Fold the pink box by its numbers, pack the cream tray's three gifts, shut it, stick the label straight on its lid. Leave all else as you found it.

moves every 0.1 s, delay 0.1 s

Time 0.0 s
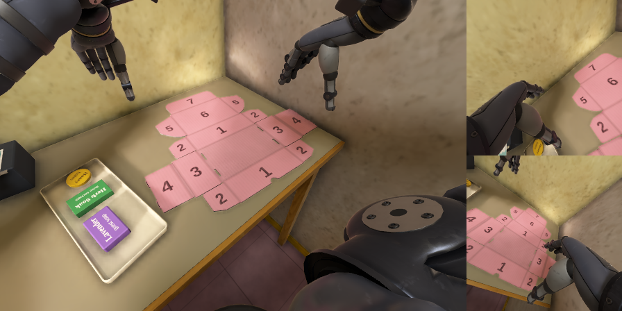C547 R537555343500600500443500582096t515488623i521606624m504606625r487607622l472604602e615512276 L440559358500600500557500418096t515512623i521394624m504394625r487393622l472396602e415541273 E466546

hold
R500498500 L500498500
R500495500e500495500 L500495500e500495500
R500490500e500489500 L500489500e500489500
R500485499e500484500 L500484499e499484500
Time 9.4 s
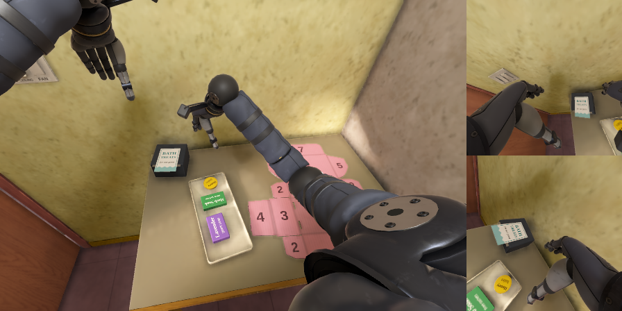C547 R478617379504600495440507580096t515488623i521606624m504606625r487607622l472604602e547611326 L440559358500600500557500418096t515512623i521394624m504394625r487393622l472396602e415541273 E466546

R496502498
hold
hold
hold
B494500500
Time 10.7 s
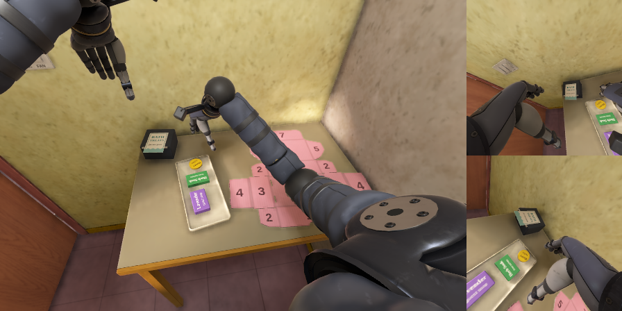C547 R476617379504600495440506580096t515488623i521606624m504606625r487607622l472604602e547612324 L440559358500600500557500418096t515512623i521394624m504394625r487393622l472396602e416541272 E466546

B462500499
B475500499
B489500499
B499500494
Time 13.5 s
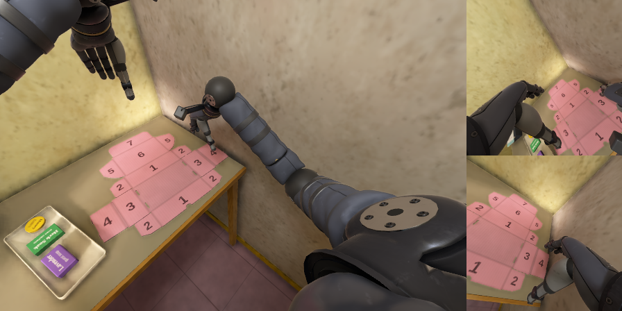C547 R477618378504600494440507579096t515488623i521606624m504606625r487607622l472604602e546611326 L440559358500600500557500418096t515512623i521394624m504394625r487393622l472396602e415541273 E466546

hold
E504501
E524504
E555509
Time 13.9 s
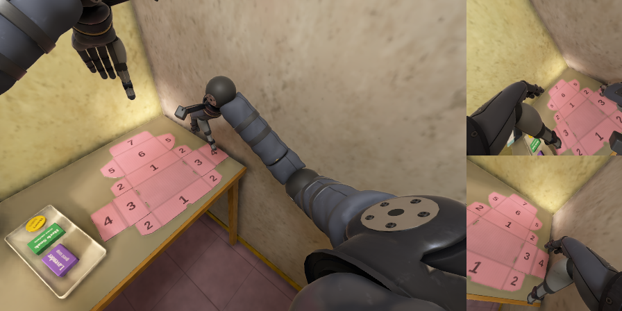C547 R481618379504600494442507581096t515488623i521606624m504606625r487607622l472604602e548611325 L444559360500600500555500416096t515512623i521394624m504394625r487393622l472396602e416541276 E467547

E587514
E608517
E612518
E596515
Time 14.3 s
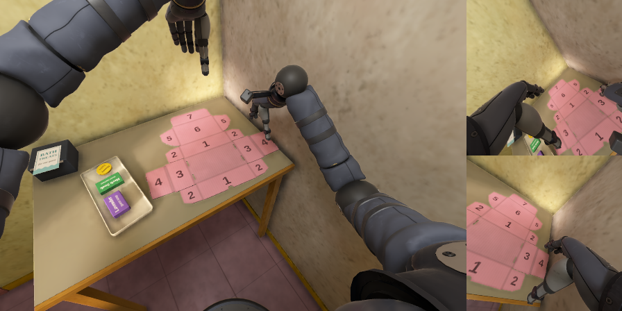C551 R542616376501600493479507597096t515488623i521606624m504606625r487607622l472604602e582610299 L500558373500600500517500401096t515512623i521394624m504394625r487393622l472396602e442540306 E490550

E565510
hold
hold
hold
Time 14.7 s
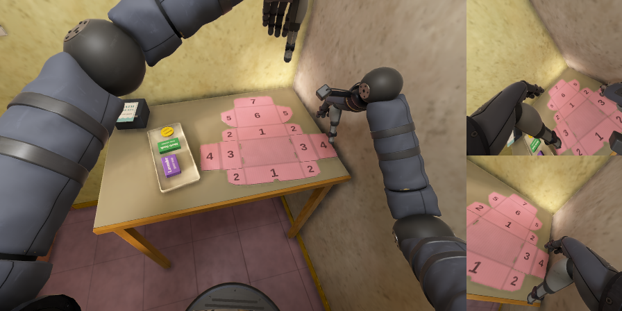C553 R573616364500600493501507600096t515488623i521606624m504606625r487607622l472604602e596609280 L532557370500600500495500400096t515512623i521394624m504394625r487393622l472396602e460539318 E503552

hold
hold
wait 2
Re492504501
Re482509502
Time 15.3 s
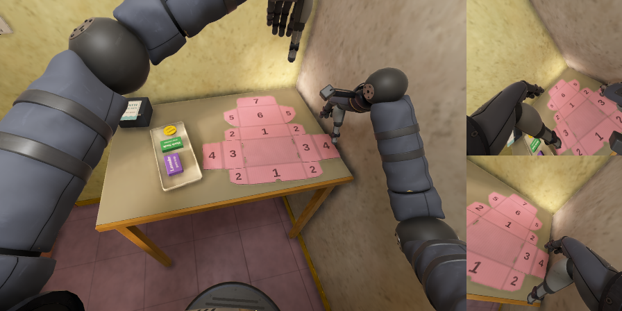C553 R574616364500600493501507600096t515488623i521606624m504606625r487607622l472604602e596609280 L532557370500600500495500400096t515512623i521394624m504394625r487393622l472396602e461539319 E503552

Re476511503
Re478509503
hold
hold
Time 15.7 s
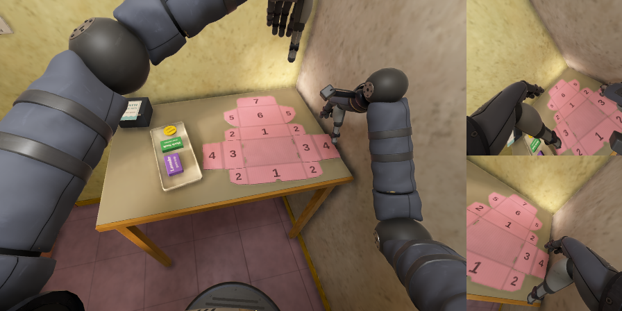C553 R573616364499600493501507600096t515488623i521606624m504606625r487607622l472604602e588613281 L532557370500600500495500400096t515512623i521394624m504394625r487393622l472396602e461539319 E503552

hold
hold
hold
R503513514499500500500t500505501i500496501m500495500r500495500l500497502 L491517503499500500500t500495501i500504501m500505500r500505500l500503502e488503503
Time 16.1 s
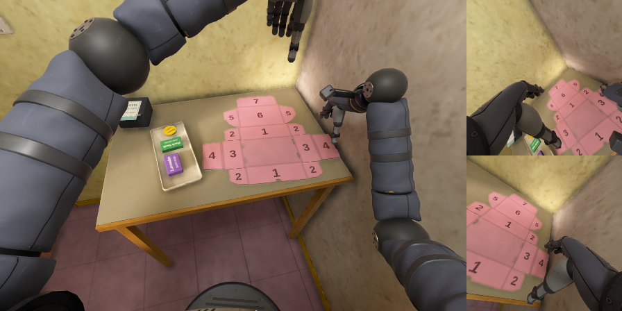C553 R573616364500600493501507600096t515488623i521606624m504606625r487607622l472604602e587614281 L532557370500600500495500400096t515512623i521394624m504394625r487393622l472396602e461539319 E503552

R506527528498501500500t500512501i500488501m500488500r500488500l500491505 L483534507499499500500t500489501i500512501m500512500r500512500l500509505e476512505
R506533534498502500500t500512501i500487501m500488500r500488500 L478542509498498500500t500488501i500513501m500512500r500512500e476521506
R506532534499501500500t500512500i500489500m500488500r500488500l501491504 L479542509t500487500i500511500m500512500r500512500l501509504e479523505
R507532533499501500500t500512500i500489500m500488500r500488500l501490503 L480541508498499500500t500488500i500511500m500512500r500512500l501510503
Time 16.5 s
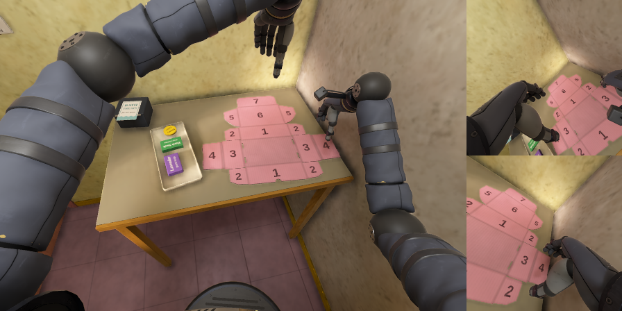C553 R576628376499599490503510599075t515502624i521591626m504592625r488592622l472595607e584611285 L524573373500600498496498400075t515498625i521409626m504408625r488407622l472405607e451547320 E503552

R508532532499502500500t500512500i500489500m500488500r500488500l500489502 L480540507498499500500t500488500i500511500m500512500r500512500l500511502
R507532533499502500500t500512500i500489500m500488500r500488500l500488501 L480541507498499500500t500488500i500511500m500512500r500512500l500512501
R506531533499501499500t500511500i500488500m500488500r500488500l500489500 L480541508498499500500t500489500i500512500m500512500r500512500l500511500
R505527530499501499500t500509500i500493500m500490500r500493500l500490500 L480541508498499500500t500491500i500507500m500510500r500510500l500510500
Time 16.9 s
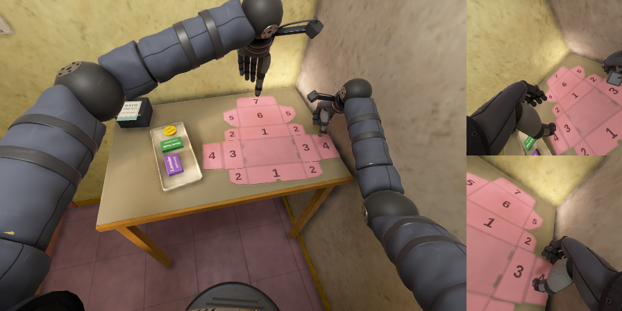C553 R579641389499599487505513599048t515515624i521578626m504578625r488578622l472581610e581606292 L517589376500600495497495400048t515485625i521422626m504422625r488421622l473419609e444555321 E503552

R505522524t500502500i500494500m500495500r500495500l500496500 L479540508498499500500t500498500i500506500m500505500r500505500l500504500
R503513514500501500500t500503500m500497500r500497500l500497500 L480540507498499500500t500497500m500503500r500503500l500503500
R502506506t500501500m500499500 L480540507498499500500t500499500m500501500r500501500
Rt501510498i500494499m500496499 L480540507t500490498i500506499m500504499
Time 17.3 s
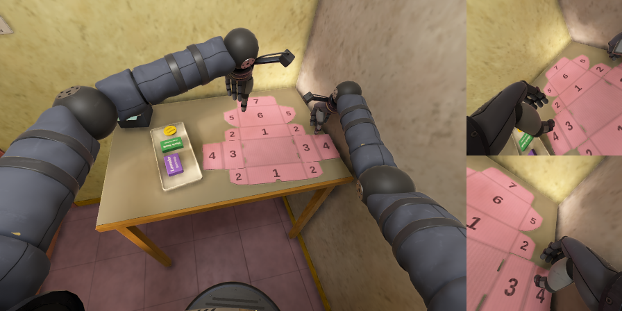C553 R581649397499599486506514599034t515521625i521571626m504571625r488571622l472573609e577595301 L507609379500600492499492400034t515479625i521429626m504430625r488429622l472427609e436567319 E503552

Rt500503500i500498500m500499500 L480541508499499500500t500497500i500502500m500501500
Rt499500500i500501500 L480541508498498500500t499500500i500499500
Rt499497501 L480541508t500503500
R500500500m500501500 L480540507499499500500t500502500m500499500
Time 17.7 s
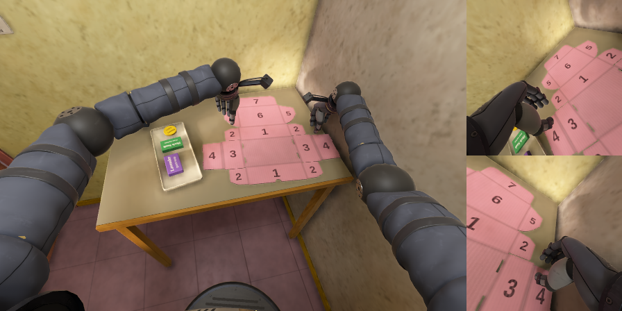C553 R581649397499599486506514599030t515524624i521569626m504569625r488571622l472573609e577595301 L498627383500599489501489401030t515476624i521431626m504431625r488429622l472427609e432576316 E503552

L480540507498499500500
L480539508498499500500e496513495
L482537507499499500500e498512496
L486529505
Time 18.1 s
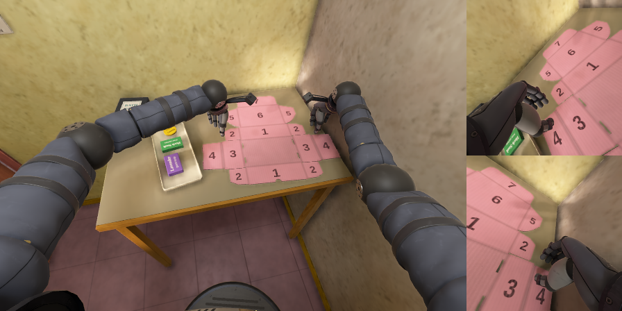C553 R581649398499599486506514599031t515524625i521570626m504570625r488571622l472573609e577595301 L490643386500599487502487401032t515477624i521430626m504430625r488429622l472427609e430582314 E503552

L490519503500499500500
L495508502
L499502500500500500500
hold
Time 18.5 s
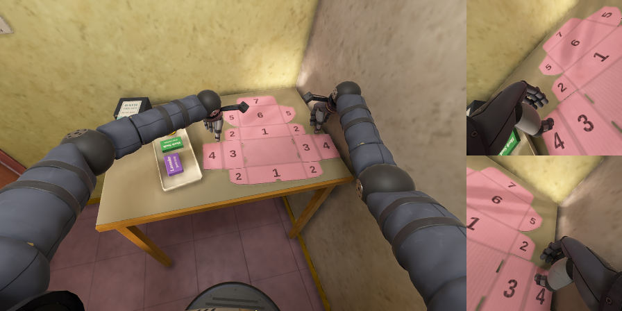C553 R581649398499599486506514599031t515524625i521570626m504570625r488571622l472573609e577595301 L487649387500599486503486401032t515477624i521430626m504430625r488429622l472427609e430584313 E503552

hold
R500515500 L500515500
R500528499 L500528500
R500528497 L501528497
R501518495500499500500 L502518492500499500500
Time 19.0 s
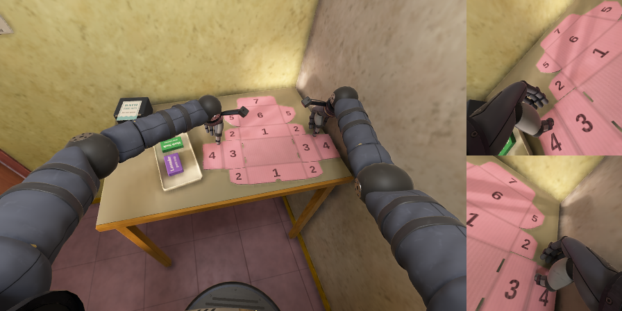C553 R581656397499599486506514599031t515524625i521570626m504570625r488571622l472573609e575595301 L487656387500599486503486401032t515477624i521430626m504430625r488429622l472427609e432588312 E503552

R502509488500498500500 L503509483500498500500
R504505480500498500500 L503505474
R505505477499498500500 L504505470499498500500e485504495
R505505476499498500500 L505505469i500502500
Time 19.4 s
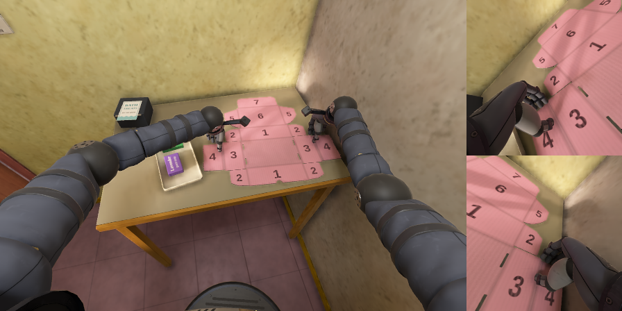C553 R582659394499599487504513599032t515524625i521571625m504570625r488571622l472573609e578601297 L489658381501599487505487401032t515477624i521429625m504430625r488429622l472427609e430590311 E503552

R504505476499498500500 L505505469498498501500
R504504475498498500500i500498500 L504504468498497501500
R504504475498497500500 L504504467
R504504476498497500500 L505504468498498500500i500503500
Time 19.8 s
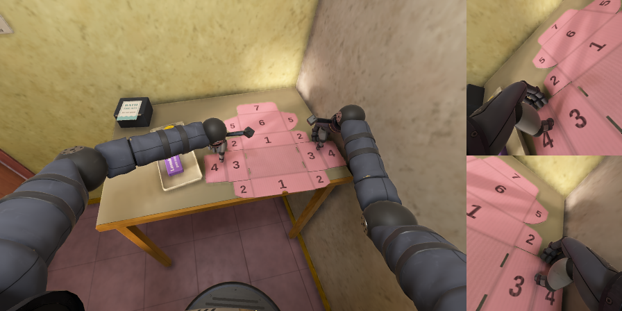C553 R583658383500599488500512599032t515524625i521571626m504570625r488571622l472573609e583612285 L491658367502599488509488401032t515477624i521429625m504430625r488429622l472427609e423593307 E503552

R505504477498498500500i500498500 L505504469498498500500
R505504478498498500500 L504504470498498501500e495504496
R504504481498498500500i500498500 L503504476498498501500e497502498
R502503486 L502503483
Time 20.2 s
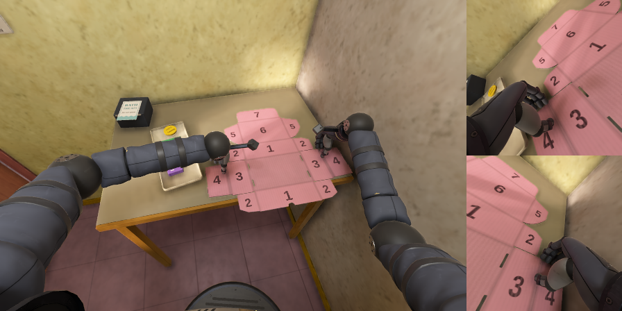C553 R585658374500599488497512599032t515523625i521570626m504570625r488571622l472573609e587617277 L493658355502599487512487401032t515477624i521430626m504430625r488429622l472427609e421594306 E503552

R501503492 L501503490
Ri500498499
hold
Li501501499
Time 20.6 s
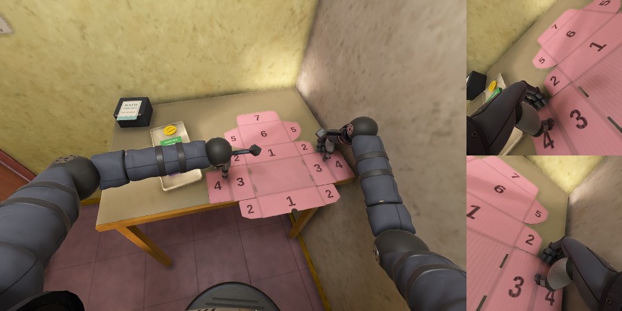C553 R585658372500599487496513599031t515523625i521569625m504570625r488571622l472573609e587618275 L494658352502599487512487402031t515477624i521431626m504430625r488429622l472427609e420595305 E503552

hold
hold
Ri500500501
R500496496501499500500t500503499i500501500r500498500l500498500 L503496503499501499500t500492500i499506500m500504500r500505500l500508500
R498485490504498501500t501509498i500498500m500498500 L509485509497503497500t500490500i499508500l500509500
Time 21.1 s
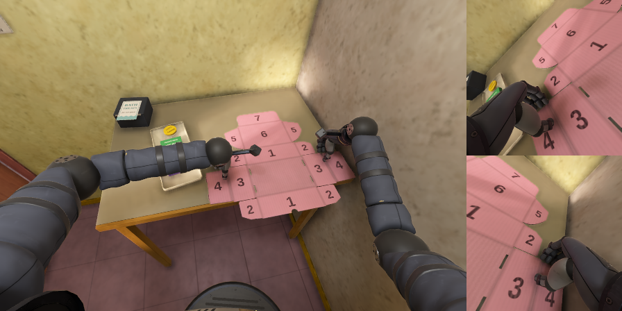C553 R585658371500599487496513599031t515524625i521569625m504570625r488571622l472572609e587618275 L494658352502599486512486402031t515476624i522431625m504430625r488430622l472428609e421595305 E503552

R495481481508496503500t501515497i500495499m500496499r500498500 L519480518495505493500t500496500i500503501m500504500r500505500l500505500
R493486470512494506500t501515496i500493499m500496499 L528486524493508490500t500497500i500503500m500504500r500505500l500503500
R492494462514493507500t500494502i500501501m500500501 L533493527492509488500t500498500i500502500m500504500r500505500
R491496460515493507500t499488503m500501501 L535495529492510487500t500501500i499500500m500499500r500503500
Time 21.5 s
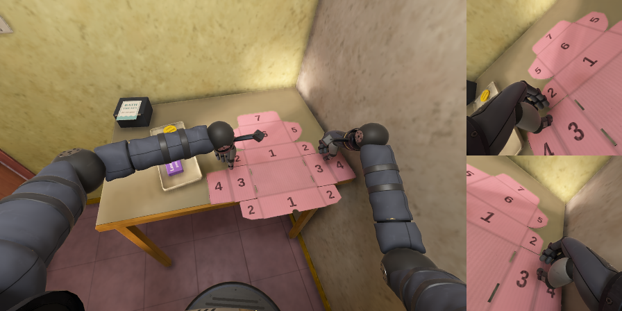C553 R583652364496600498490501600013t516537622i521564624m504567624r488569622l472571609e590623264 L501653358510597479503479402018t515469624i521437625m504435625r488436622l472435610e425592308 E503552

R491497460515493507500 L534497529492510487500t501493498i500504499m500501499
R491497461515493507500 L533497528493509488500t500499500i500501500m500503500
R491499462516493507500 L527498523494507490500t500494499i500502500m500502500
R492501463516493508500 L518499515496505493500t501487496i500506498m500503499
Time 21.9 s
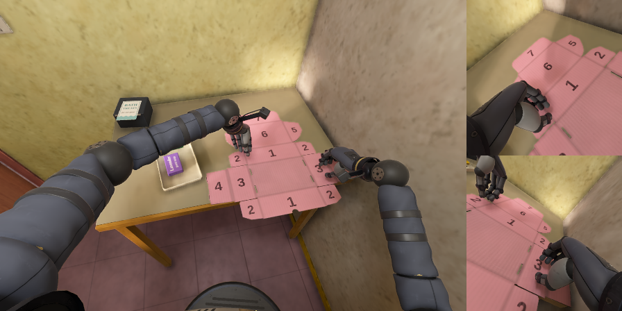C553 R578650346484596522480475595027t515526625i521567626m504568625r488568622l472571609e593628232 L518651371525590463483467407011t515466624i521440625m504438625r488439622l472437610e444590312 E503552

R493502466515493507500e501494449 L509499508499503496500t500502500i500499500m500499500
R493503469515492507500e502491456 L503499503t499506502i500497501m500500501
R492506470516492507500e502490460 L500500501
R494507470515493507500e495493465
